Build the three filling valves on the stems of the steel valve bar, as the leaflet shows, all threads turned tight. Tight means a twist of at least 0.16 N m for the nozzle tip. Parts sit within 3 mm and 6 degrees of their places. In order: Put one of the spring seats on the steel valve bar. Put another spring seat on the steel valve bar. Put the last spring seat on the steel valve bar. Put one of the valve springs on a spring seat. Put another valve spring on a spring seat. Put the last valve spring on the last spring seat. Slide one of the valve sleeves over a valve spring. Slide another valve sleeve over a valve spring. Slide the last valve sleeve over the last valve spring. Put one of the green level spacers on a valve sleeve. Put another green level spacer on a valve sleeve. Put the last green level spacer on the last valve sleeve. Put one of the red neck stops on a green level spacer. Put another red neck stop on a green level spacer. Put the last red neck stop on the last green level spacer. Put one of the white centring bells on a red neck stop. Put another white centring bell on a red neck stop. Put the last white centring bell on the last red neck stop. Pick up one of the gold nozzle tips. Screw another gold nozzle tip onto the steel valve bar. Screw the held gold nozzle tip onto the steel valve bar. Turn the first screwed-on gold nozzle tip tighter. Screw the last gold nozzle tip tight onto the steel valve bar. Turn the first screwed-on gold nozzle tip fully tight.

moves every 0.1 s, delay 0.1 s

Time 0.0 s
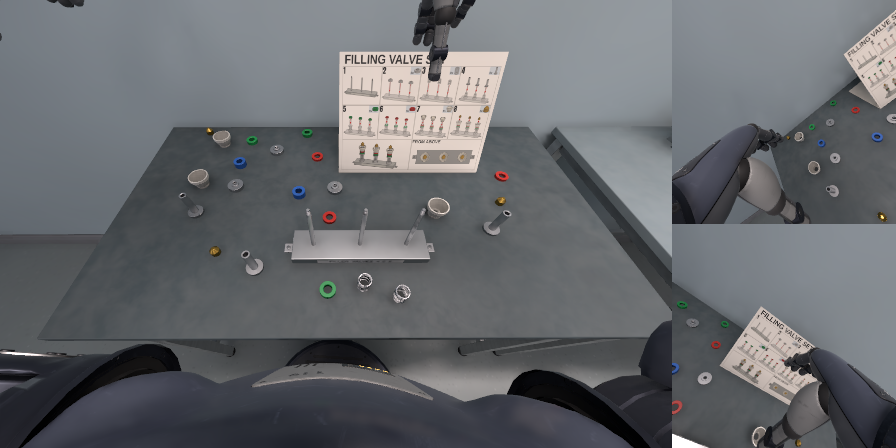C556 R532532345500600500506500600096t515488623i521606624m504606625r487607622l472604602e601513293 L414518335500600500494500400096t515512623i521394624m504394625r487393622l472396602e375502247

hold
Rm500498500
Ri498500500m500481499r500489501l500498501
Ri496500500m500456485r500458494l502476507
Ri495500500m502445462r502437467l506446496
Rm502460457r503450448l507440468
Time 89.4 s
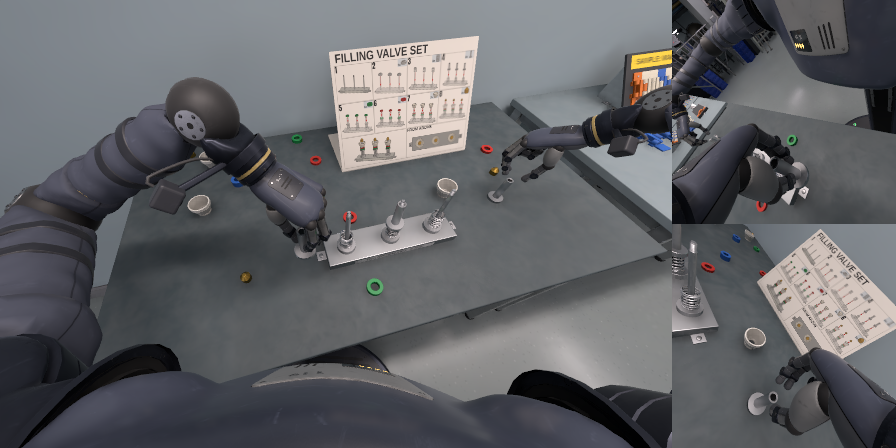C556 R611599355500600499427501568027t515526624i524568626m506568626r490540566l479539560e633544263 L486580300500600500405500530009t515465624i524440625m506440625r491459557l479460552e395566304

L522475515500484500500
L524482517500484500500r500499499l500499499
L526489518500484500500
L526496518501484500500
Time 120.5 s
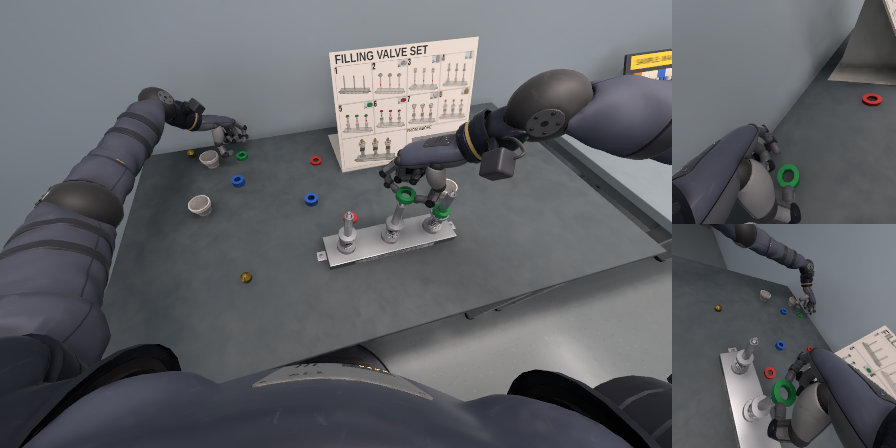C556 R532582321495600493417500555018t517523607i517569608m506545563r490543556l478542551e625527274 L424617398531594486460500408029t515484607i516422608m506456574r490460566l479461560e398572305

R501513501 L500516499t501498499i501502499
R500517501 L500519500t501496499i500502499m500500499r500500499l500500499
R500520500 L500517500t501496500i500503500m499500500r500499500
R500528500 L501510500t501496500i501510500r500499500
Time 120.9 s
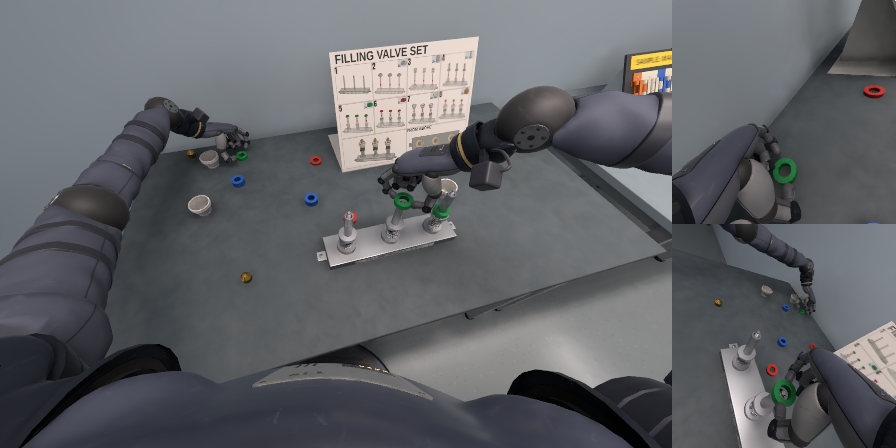C556 R532589321496600493417501555018t517523607i517569608m506545563r490543556l478542551e625530275 L424624398531594486460500408025t516480606i516424607m506456574r490460566l479461559e400575304

R501534500e500510505 Lt500497500i500505500m500500501r500500501
R501532500e498509506 Li501505500l500500501
R500527498t499505498i501494498e499510505 Lt499502500i500501500
R500516499t499502499i500498499e499506503 Lt500499500i501504499m500500498r500500498l500499499
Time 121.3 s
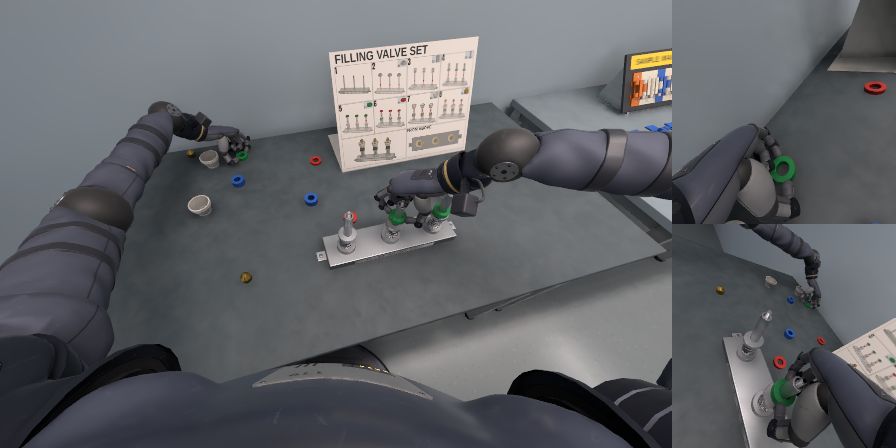C556 R532601321496600493417501555018t518523607i517569608m506545562r490543556l478542551e624533277 L424625398531594486460500408020t516478606i517430608m506456575r490460567l479461560e400575305

R500505499t499499500i500501500 Lt501496499i501506498m500500497r500500497l501500497
Rt500497500i500502500 Lt501494499i501506498m500500497r500500497l501499497
Rt499496500i500503500 Lt501492498i501507498m500500497r500500497l501499497
Rt499495501i499504500 Li501508498m500500497r500500497
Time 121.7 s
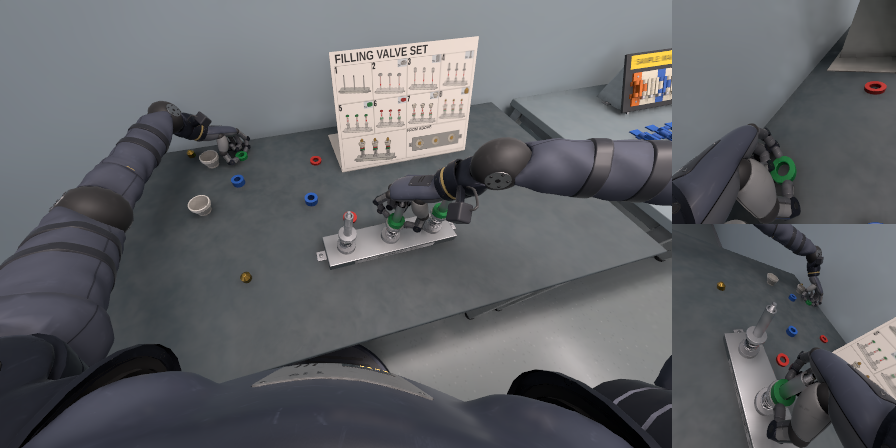C556 R532604321496600493417500555021t518521607i517571608m506545562r490543556l478542551e624535278 L424624398531594486460500408019t517478607i517432607m506456572r490460564l479461557e400575305

Rt499495500i499507499m500499505r500498504l500498504 Lm500500497r500500497l500500498
Rt499497500i499505500r500499503l500499503 Lm500500497r500500497l500500498
Rm500499510r500498507l501498505 Lm500500497r500500497l500500498
Rm500500508r500500504l500500503
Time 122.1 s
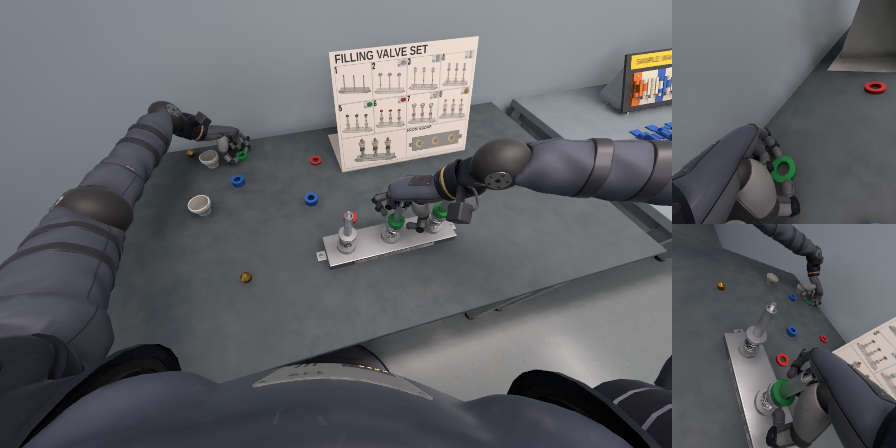C556 R532604321496600493417500555029t516516607i516577608m506544566r490542559l478541554e624535278 L424624398531594486460500408018t517477607i517432608m506456568r490460560l479460554e400575305

Rm500500507r500500504l500500503 Lm500500497r500499497l500499498
Rm500501508r500500502l500500502
Rm500502507r500500502 L500498499
L503490495500502500500m500499498r499499499l500499499
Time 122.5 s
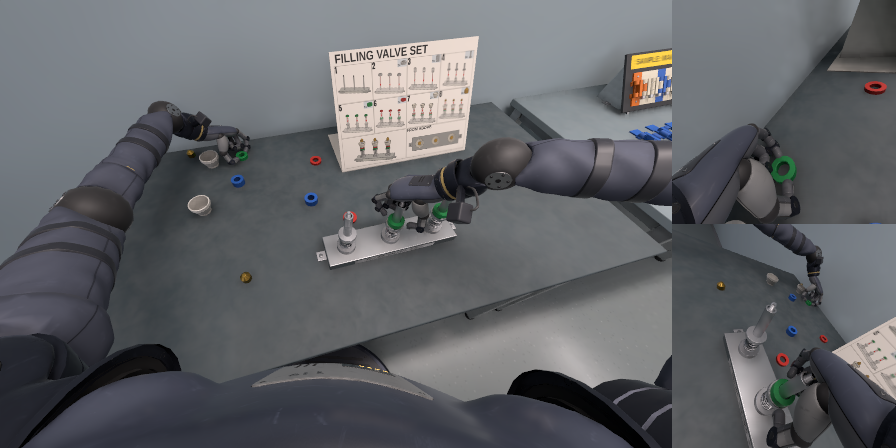C556 R532604321496600493417500555029t516516607i516578608m506543577r490541564l478540558e624535278 L424624398531594486460500408018t517477607i517432608m506456564r491459557l479459552e400575305

R499499500m500501504r500500501l501500501 L509482490500505500500e488494494
R501493503500504500500m500501503r500499501 L520479480500508500500
R503488508499508501500 L529480470500510500500r500498499
R508492522499512501500m500499495r500499501l500499501 L534481464500510500500
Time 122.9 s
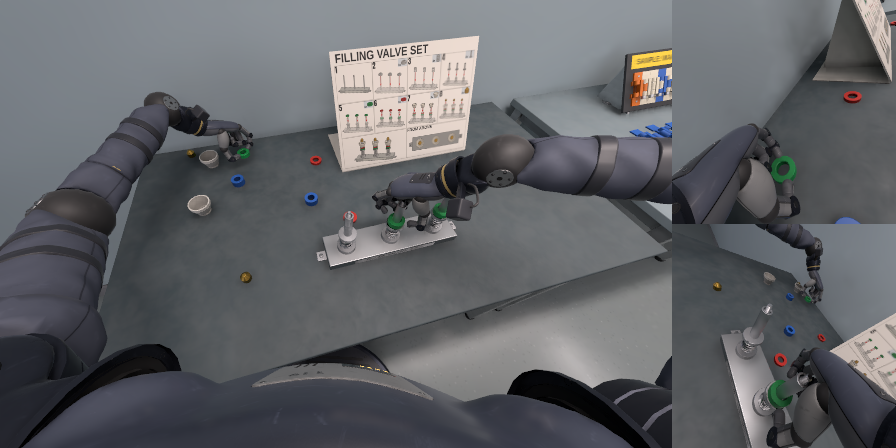C556 R533601323495600492420500560030t516516607i516578608m506545582r490540565l479540559e624534277 L432616390529594483451500413019t517477607i517432608m506455563r490458556l478458551e393574300

R513499536499516501500m500498494 L535481464500510499500
R516503543498518501500m500498494e496498507 L535481465499511499500
R517504544499518502500e493498509 L536481465499511499500
R517504544499518502500m500500498 L536481464499511499500
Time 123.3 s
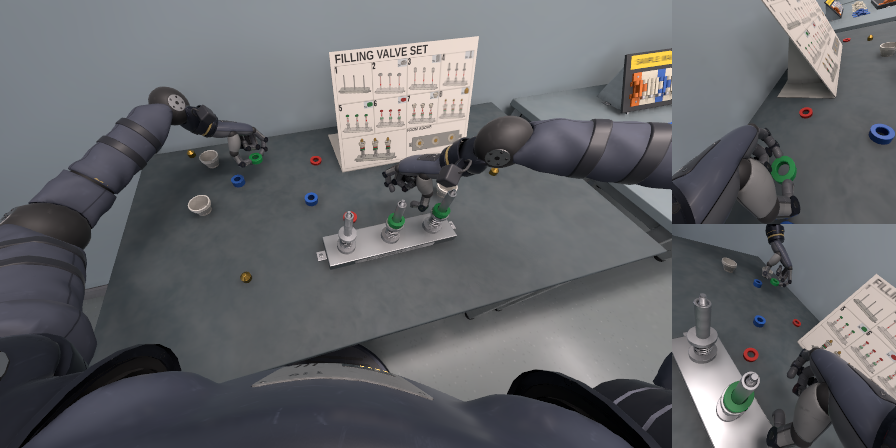C556 R538601337491599491435501576029t516516607i516578608m506543576r490540566l478539560e623534279 L445609376527594480439500420019t517477607i517432608m506455563r490457556l478458551e388574295

R516504543499518502500 L535481464500511500500
R517504543500518502500 L535480464500511500500
R519504542500518502500 L535481464499510499500e499494501
R521504540500519502500 L535481465499510499500
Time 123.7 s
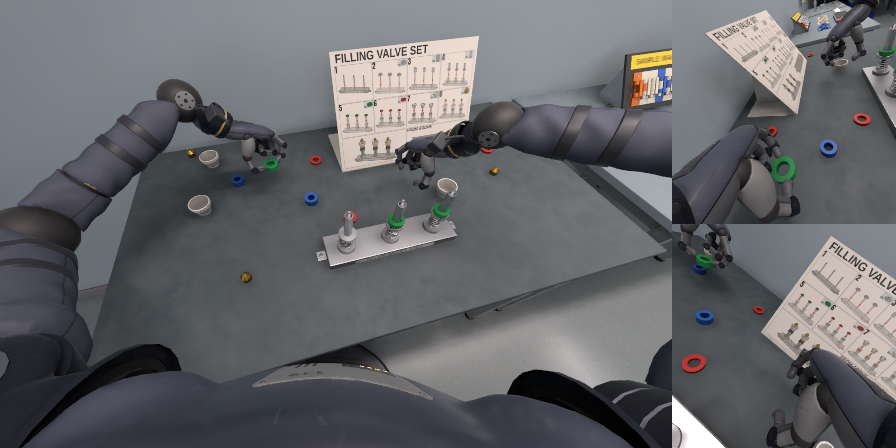C556 R545603356486599493458500591029t516516607i516578608m506544574r490540566l478539560e620535284 L460600360523594476428500431019t517477607i517432608m506455563r490457556l478458551e386573293

R523504537500519502500 L535480465500511500500
R526504533500518502500e494501507 L535481464499511500500
R529504530500518502500 L535481465499510500500
R532503527501518502500 L536482465500510499500
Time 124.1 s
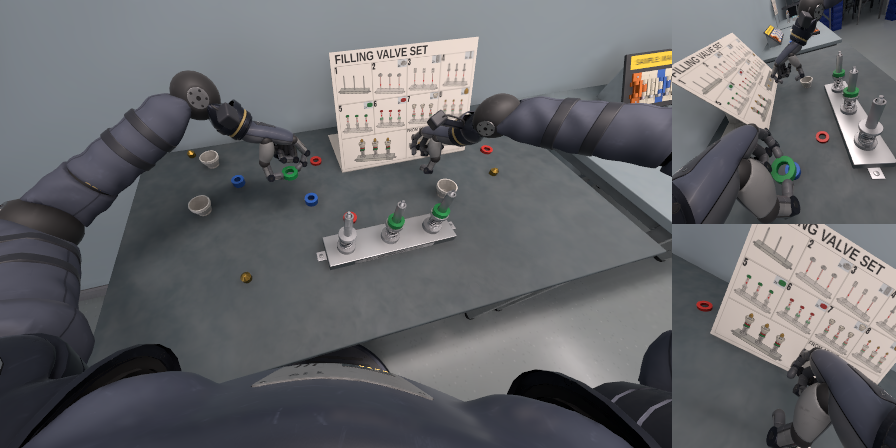C556 R557605374480598497488501599029t516516607i516578608m506544574r490540566l478539560e616536289 L477591343518594472417500445019t517477607i517432608m506455563r490457556l478458551e388571297

R534504524501518502500 L536483464500511499500
R537504522501518502500 L536484463499511500500
R540504519500518502500e500501500 L536486463499510500500
R543503516501518502500 L536489464500510500500
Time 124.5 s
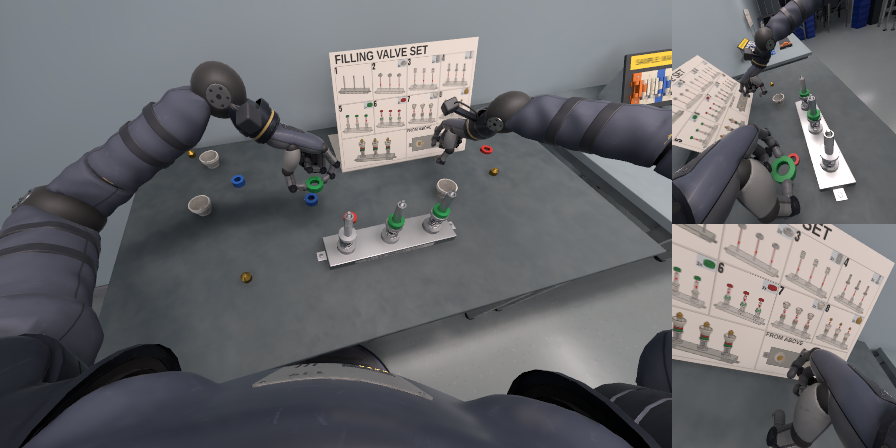C556 R571607383477597503511500599029t516516607i516578608m506544574r490540566l478539560e616538289 L491585329515594469410500457019t517477607i517432608m506455563r490457556l478458551e394571302

R544503514501518502500 L535492464500510500500
R544504513501519502500 L529495471500509499500e521497514
R544505514501519502500 L520497479499506499500
R543506515501518502500 L509499489499503500500
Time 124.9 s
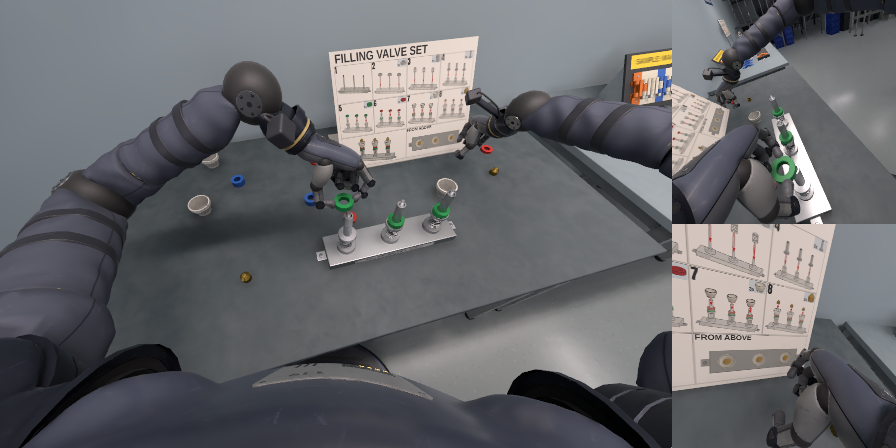C556 R592609390475596511542500591029t516516607i516578608m506544574r490540566l478539560e617540288 L505582314510594468405500470019t517477607i517432608m506455563r490457556l478458551e405569310

R541506517502518502500e494504507
R540507518502518501500
R539507520502518501500
R538510521502518501500 L500500500
